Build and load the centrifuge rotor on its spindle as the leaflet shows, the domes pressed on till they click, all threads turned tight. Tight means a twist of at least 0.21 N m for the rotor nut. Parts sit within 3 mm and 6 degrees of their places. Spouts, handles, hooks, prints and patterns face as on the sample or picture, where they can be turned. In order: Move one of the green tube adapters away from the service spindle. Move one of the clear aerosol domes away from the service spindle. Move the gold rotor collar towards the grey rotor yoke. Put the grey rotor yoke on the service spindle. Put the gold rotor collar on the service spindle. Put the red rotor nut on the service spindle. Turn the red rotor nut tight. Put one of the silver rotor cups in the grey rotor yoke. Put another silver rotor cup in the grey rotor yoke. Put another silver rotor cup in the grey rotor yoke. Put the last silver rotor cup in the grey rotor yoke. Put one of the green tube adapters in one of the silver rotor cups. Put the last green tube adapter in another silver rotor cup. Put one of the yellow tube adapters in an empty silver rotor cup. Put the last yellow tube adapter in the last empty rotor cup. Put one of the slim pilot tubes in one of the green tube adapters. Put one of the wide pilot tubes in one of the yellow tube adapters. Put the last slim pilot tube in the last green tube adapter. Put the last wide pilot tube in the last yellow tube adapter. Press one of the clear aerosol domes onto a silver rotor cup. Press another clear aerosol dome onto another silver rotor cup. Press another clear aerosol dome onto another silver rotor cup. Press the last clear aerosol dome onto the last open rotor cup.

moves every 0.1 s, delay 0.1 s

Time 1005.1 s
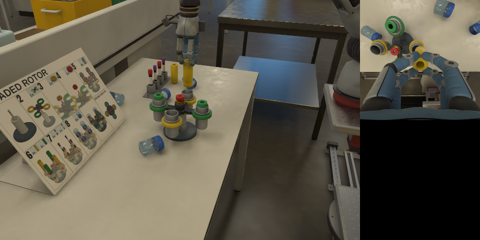C531 R506590494499600500532500595002t520493646i518511646m482513646r482488645e598501499

hold
hold
hold
hold
hold
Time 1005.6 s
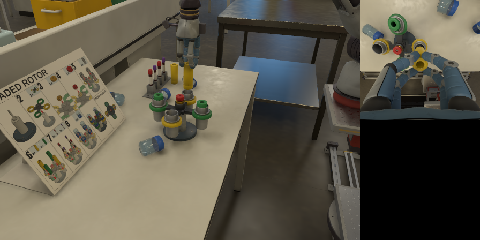C531 R506591493499600500532500595002t520493646i518511646m482513646r482488645e598501499

hold
R498504500
R497508500501500499500
R498510500
R500511500
R500515500
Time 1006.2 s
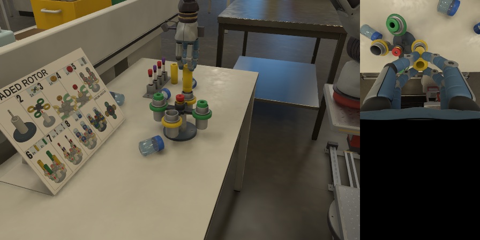C531 R506594493500600501532499595002t520493646i518511646m482513646r482488645e596503498

R500518500
R500522500
R500526500
R500528500
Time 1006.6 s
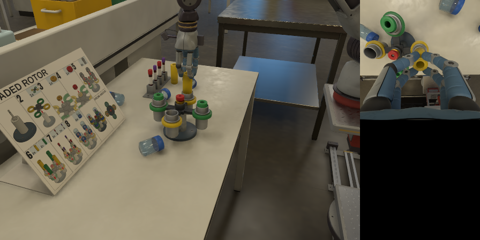C531 R506601493500600501532499595002t520493646i518511646m482513646r482488645e594505498

R501527500
R500522500
R500516500
R500508500
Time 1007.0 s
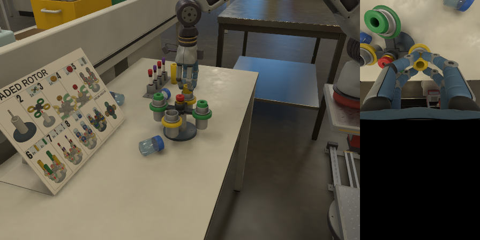C531 R506613493500600501532499595002t520493646i518511646m482513646r482488645e590508498

hold
hold
Rt499509495i500485493m500484493r500515493
Rt499499498i500495497m500493497r500505497
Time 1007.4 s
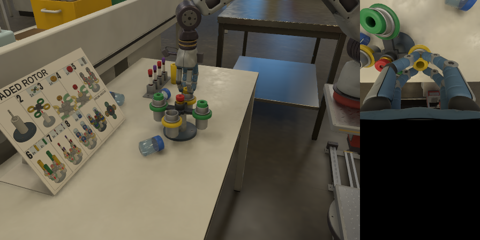C531 R506614493500600501532499595002t520493645i518511646m482513646r482488645e590508498

R500500500t499488500i500507500m500506500r500493500
Rt499484501i500513501m500511501r500488501
Rt499485502i500514502m500512502r500488502
Rt499492501m500509501r500490502
